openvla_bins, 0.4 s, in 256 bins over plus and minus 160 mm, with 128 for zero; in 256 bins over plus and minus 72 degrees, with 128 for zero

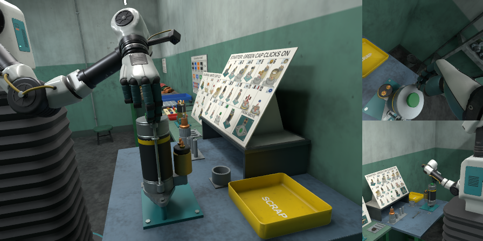R -61 -9 480, 9 97 24, 26 21 -94, 1, tips 17 36 124, 23 54 125, 7 52 124, -10 40 60, -21 40 55. Base. Camera 361, -7 -96 -25

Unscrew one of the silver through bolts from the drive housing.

128 128 127 121 51 108 0 128 128 128 128 128 128 128 128 128 128 129 127 128 129 127 128 128 128
